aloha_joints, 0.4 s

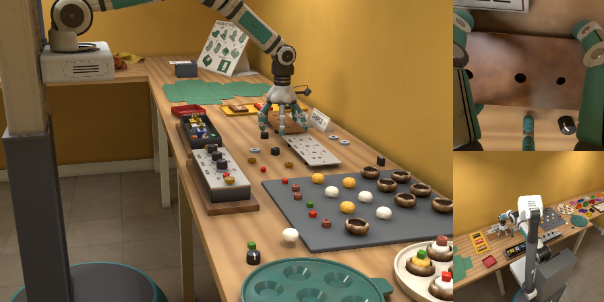R joints 0 69 62 1 50 144, 733 7 17, -2 1 -100, -81 -59 1, 158, tips 0 -99 141, 85 -28 145, 60 82 140, -38 52 146, -76 -21 145. Torso joints 772. Base. Camera 86 -1639 528, 25 91 -32, 96 -27 -1
[-0.005, 1.210, 1.078, 0.017, 0.867, 2.505, 1.00, 0.000, -0.099, 0.141, 0.085, -0.028, 0.145, 0.060, 0.082, 0.140, -0.038, 0.052, 0.146, -0.076, -0.021, 0.145, 0.772, 0.000, 0.000, 0.000]

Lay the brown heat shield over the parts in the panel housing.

[-0.005, 1.210, 1.077, 0.017, 0.867, 2.505, 0.98, 0.000, -0.098, 0.142, 0.082, -0.027, 0.146, 0.059, 0.081, 0.140, -0.033, 0.045, 0.146, -0.067, -0.022, 0.146, 0.771, 0.000, 0.000, 0.000]
